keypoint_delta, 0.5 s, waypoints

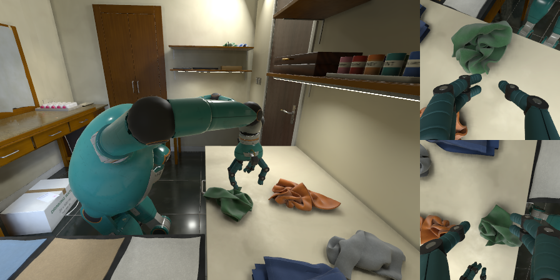R 133 360 550, 6 100 0, -99 6 -10, 69, tips 0 -44 145, 12 43 147, -12 42 147. L 166 439 787, -27 86 -43, -52 25 82, 29, tips 0 24 146, 12 -22 147, -12 -23 147. Base. Camera 1347, 0 36 93, 100 -1 0

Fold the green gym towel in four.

R489509506489507495479495507t500500500i500500500m500500500 L503551500468466455512492484t500500500i500500500m500500500 B500500500
